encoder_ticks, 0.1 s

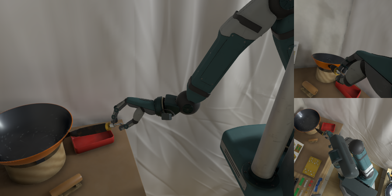R joints -75 20 135 -49 32, 171 542 1008, -15 68 -72, 60 64 48, 17, tips 15 31 124, 24 63 125, 6 63 125. Torso joints 611. Base. Camera -425 505 1468, 85 -8 -52, -9 -100 1
1192,2280,3584,1494,2409,17,15,31,124,24,63,125,6,63,125,611,0,0,2048

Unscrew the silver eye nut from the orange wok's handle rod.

1190,2277,3584,1491,2359,13,16,33,124,24,59,125,6,60,125,611,0,0,2048
